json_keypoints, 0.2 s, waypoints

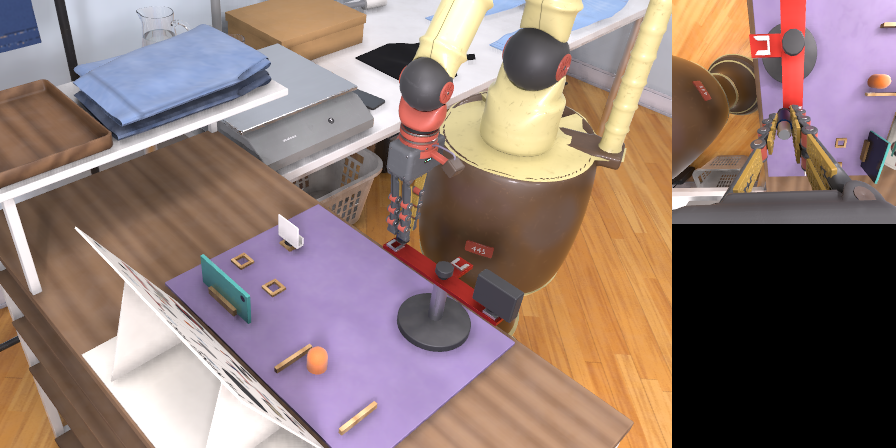R 412 -113 992, 0 0 -100, 93 -36 0, 21. Camera 1341 134 1741, -72 -30 -62, -42 91 5
{"arm": {"points": [412.8, -113.2, 1112.0, 393.5, -106.0, 992.1, 431.5, -120.6, 992.0]}}

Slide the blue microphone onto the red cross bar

{"arm": {"points": [420.9, -115.6, 1111.6, 405.8, -110.0, 991.7, 435.7, -121.5, 991.6]}}
